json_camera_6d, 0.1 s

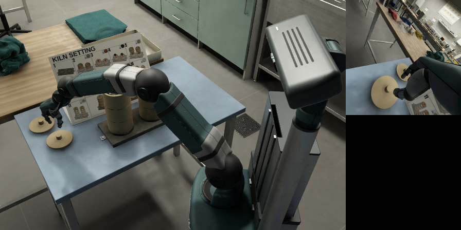R -464 31 1331, 0 75 66, -89 -31 35, 20, tips 15 22 124, 15 71 125, 6 43 74. Base. Camera 1006, 0 -75 -66
{"arm": {"position": [-0.464, 0.031, 1.331], "rotation": [-0.462, 0.589, -0.663, -0.887, -0.307, 0.345], "gripper": 0.020, "thumb": [0.015, 0.022, 0.124], "index": [0.015, 0.071, 0.125], "middle": [0.006, 0.043, 0.074]}, "base": [0.000, 0.000, 0.000]}

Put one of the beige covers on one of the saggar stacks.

{"arm": {"position": [-0.464, 0.048, 1.345], "rotation": [-0.465, 0.590, -0.660, -0.886, -0.310, 0.346], "gripper": 0.020, "thumb": [0.015, 0.022, 0.124], "index": [0.015, 0.071, 0.125], "middle": [0.006, 0.043, 0.074]}, "base": [0.000, 0.000, 0.000]}
